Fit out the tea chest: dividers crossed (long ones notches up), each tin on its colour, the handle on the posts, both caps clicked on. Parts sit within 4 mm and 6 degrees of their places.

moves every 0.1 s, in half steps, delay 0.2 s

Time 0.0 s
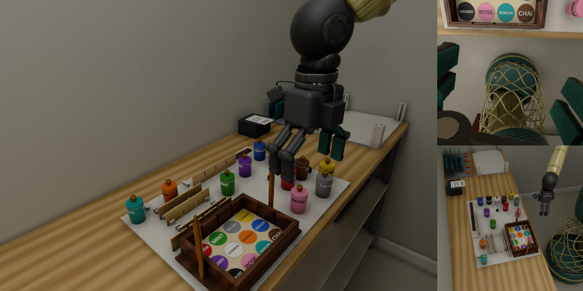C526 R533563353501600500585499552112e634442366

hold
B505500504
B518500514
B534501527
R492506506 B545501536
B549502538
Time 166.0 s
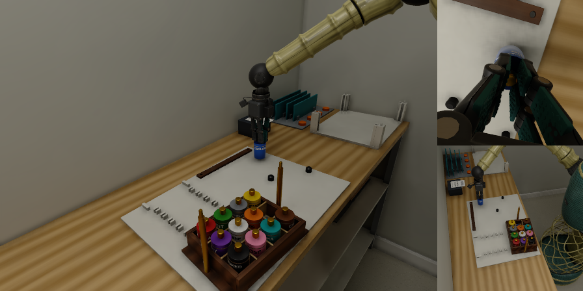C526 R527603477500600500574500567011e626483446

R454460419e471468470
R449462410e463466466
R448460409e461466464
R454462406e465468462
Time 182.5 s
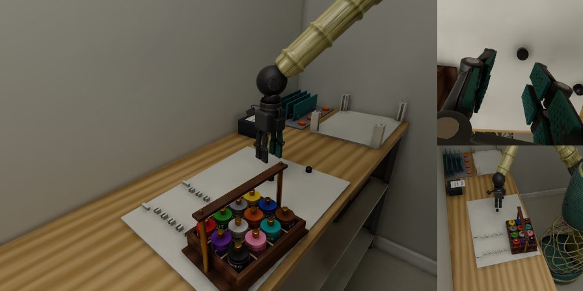C526 R531603438500600500581500559044e624469435

R505552506
R501530502
hold
R499500498
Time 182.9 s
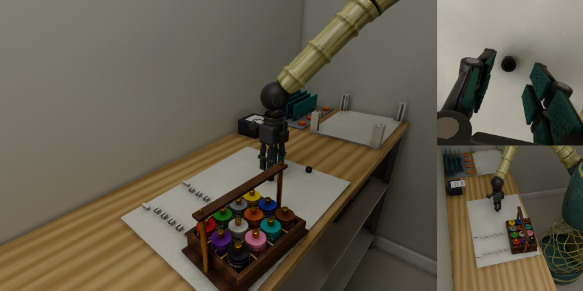C526 R533615441500600499574500567044e621475438

hold
hold
R496512498
R495526497
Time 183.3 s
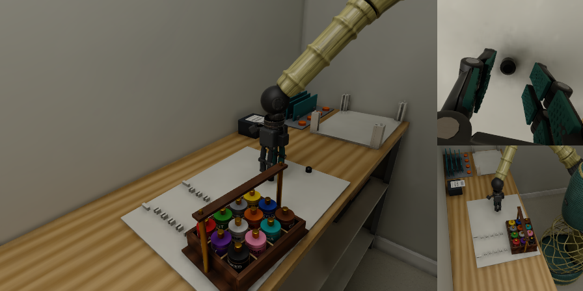C526 R533616441500600500575500567044e621475438

R496536498e478516507
R499534498500498500490e481516508
R500522500e488512504
R500510500e496506501
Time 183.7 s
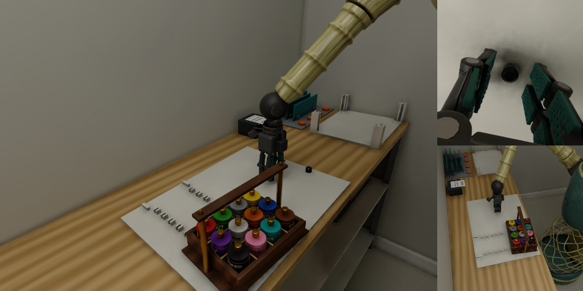C526 R533623440500600499574500567042e616478440

Re500502500
R502500499502502499466
hold
R499498498500500500500
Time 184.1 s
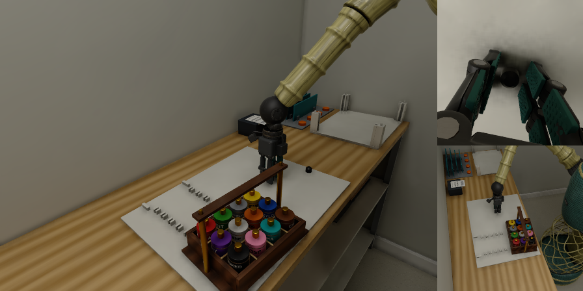C526 R533624440500600500574500567031e616479440

hold
R500498500
R500484500
R499462498e523484497
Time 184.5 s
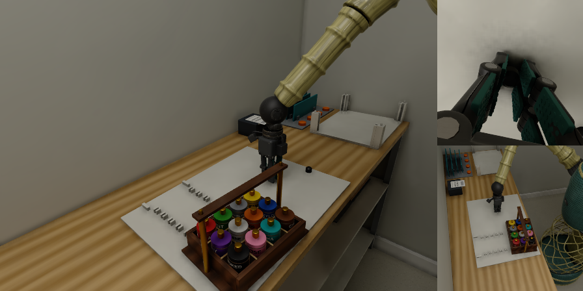C526 R533624440500600500574500567018e615478439

R500430497e539470492
R501406494e549460484
R499394483e549452474
R498396466e542450469
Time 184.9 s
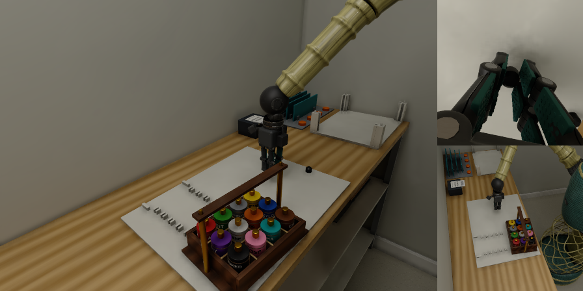C526 R533610440500600500574500567018e623472437

R496406444e531450462
R496418427e520452458
R496432414e510454454
R494442405e502456455
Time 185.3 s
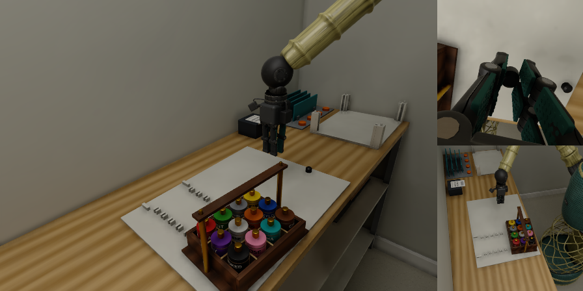C526 R532590429500600500574500567018e630461429

R494446403e500460454
R494446403e500462454
R495450407e501466456
R494458415e499470460
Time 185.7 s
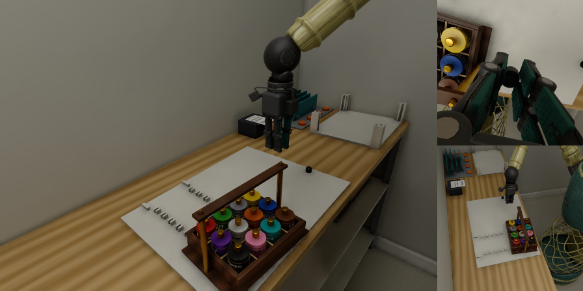C526 R531577409500600501574499567018e630452418

R495476433e493480472
R496494453
R497514474
R498526488
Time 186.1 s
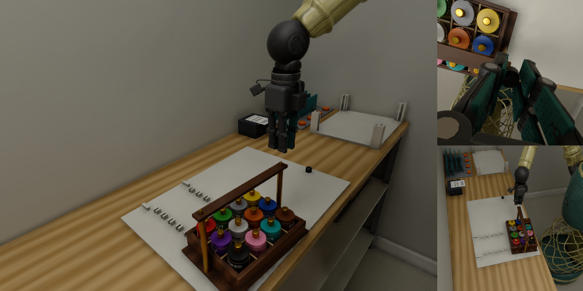C526 R530571395500600501574499567018e630447412

R500520497
R500506500
hold
hold
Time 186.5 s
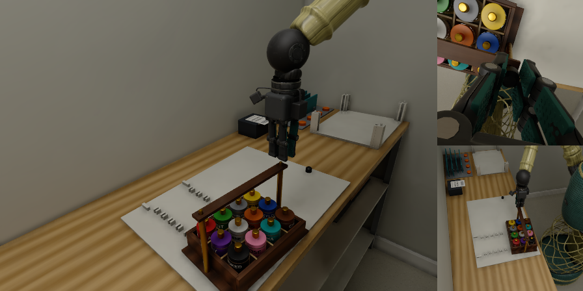C526 R530575393500600500574500567018e626447411

hold
R497504500
R499508498
R499510498
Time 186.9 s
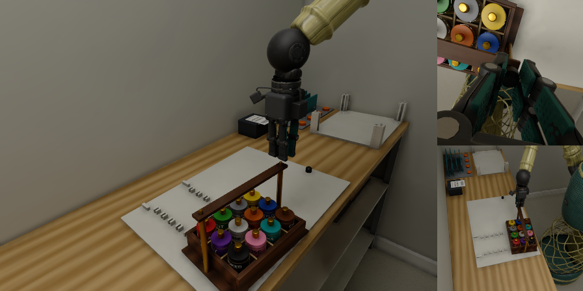C526 R530575393500600500574500567018e626447411

R498508497
R499508498
R499510498
R500510500
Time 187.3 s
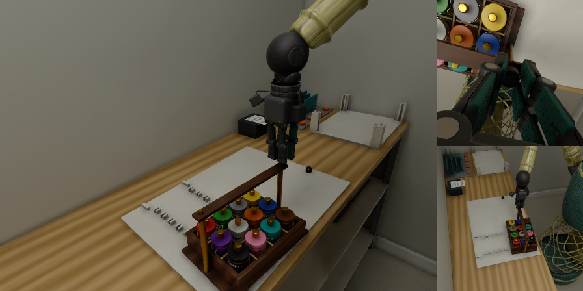C526 R530577393500600500574500567018e624447411

R500510500
R500510500
R500510500
hold
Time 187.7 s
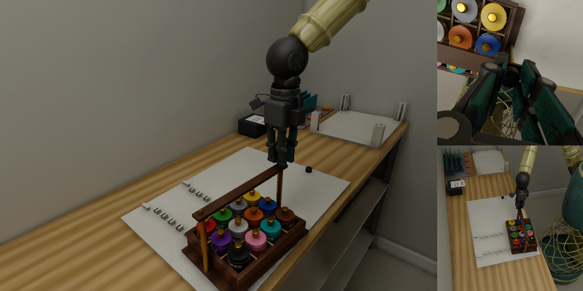C526 R530579393500600500574500567018e623448411

hold
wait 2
R500504500
R500508500
R500510500
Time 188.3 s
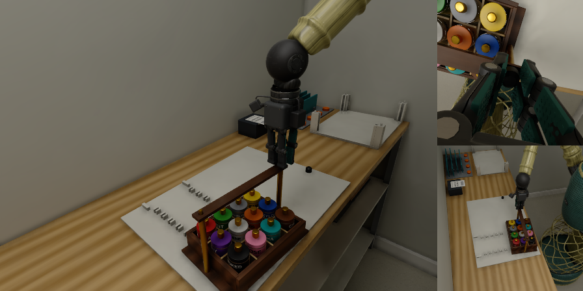C526 R530580393500600500574500567018e623448411

R500514500
hold
R500514500
hold
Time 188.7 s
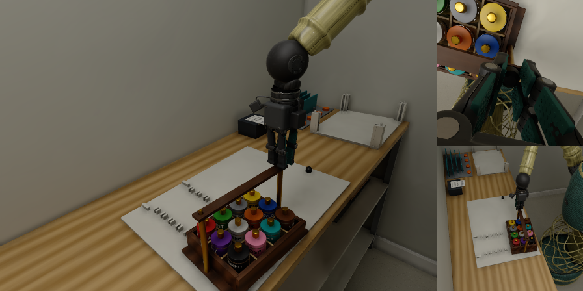C526 R530580393500600500574500567018e622448411

hold
R500518500e492510509
R500522500
R498522501
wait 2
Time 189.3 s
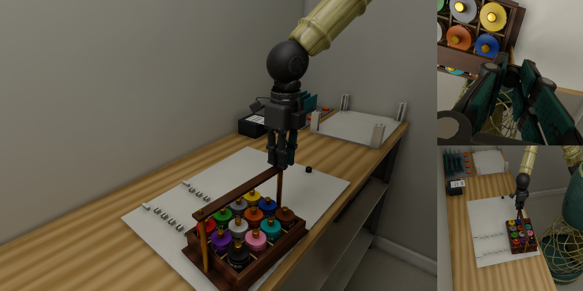C526 R530581393500600500574500567018e622449411

R498514501
R498506501
R498502501
R500500500
R498498501
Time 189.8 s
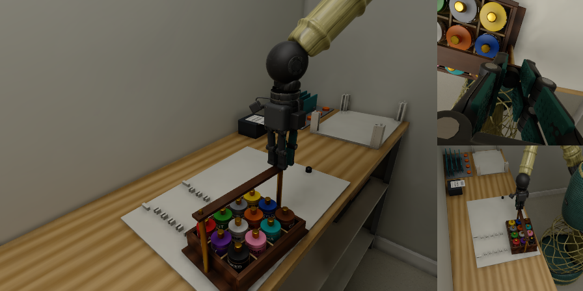C526 R530581393500600500574500567017e622449411

hold
hold
R500500500
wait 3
R500500500500500500516
hold
hold
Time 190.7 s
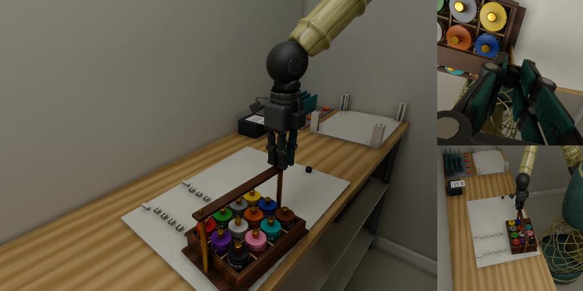C526 R530581393500600500574500567017e622448411

hold
R500494500
R500478500
R500458500
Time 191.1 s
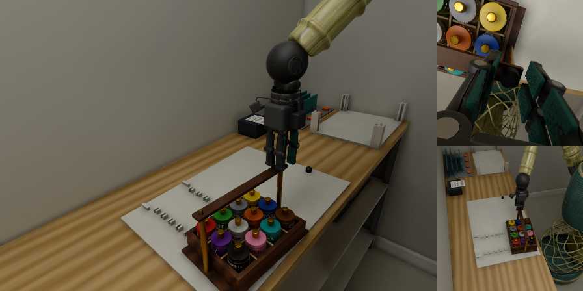C526 R530580393500600500574500567034e623448411

R501436502e540488496
R506426508e550490499
R516430523e558492505
R527450540500500500510e560500511
